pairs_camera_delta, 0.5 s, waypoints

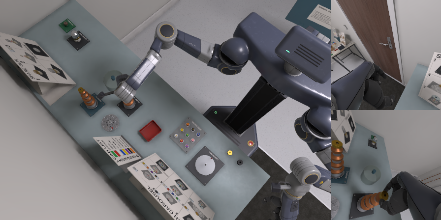R -203 -100 1190, -1 34 94, -25 -91 32, 10, tips 15 29 124, 15 63 124, 7 45 63, -10 43 56, -22 42 51. L 380 378 900, -34 38 86, -21 -92 33, 32, tips 16 -14 124, 15 -79 125, 6 -43 74, -10 -40 66, -21 -39 59. Base. Camera 1300, 0 -33 -94

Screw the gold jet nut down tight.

R: position x=-1 y=+0 z=+1 rotation rx=+0.1 ry=-14.4 rz=-41.8 grip=+6 thumb thumb_x=-1 thumb_y=-4 thumb_z=+0 index index_x=+0 index_y=+3 index_z=+0 middle middle_x=+0 middle_y=+0 middle_z=+0 ring ring_x=+0 ring_y=+0 ring_z=+0 little little_x=+1 little_y=+0 little_z=+0 | L: position x=-1 y=+0 z=+0 grip=-1 thumb thumb_x=+0 thumb_y=+0 thumb_z=+0 index index_x=+0 index_y=+0 index_z=+0 middle middle_x=+0 middle_y=+0 middle_z=-1 ring ring_x=+0 ring_y=+0 ring_z=+0 little little_x=+1 little_y=+0 little_z=+0
